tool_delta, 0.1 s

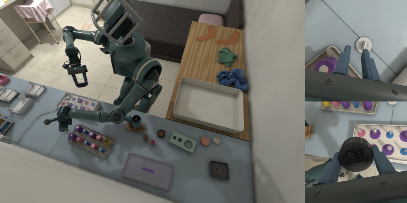R -475 773 607, 13 79 -60, -99 12 -6, 57. L -589 918 340, -45 88 -14, -28 1 96, 22. Base. Camera 1005, 1 85 52, 100 -1 0

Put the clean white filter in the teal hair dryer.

R500500500500500500490 L497518522498499502500 B500500500
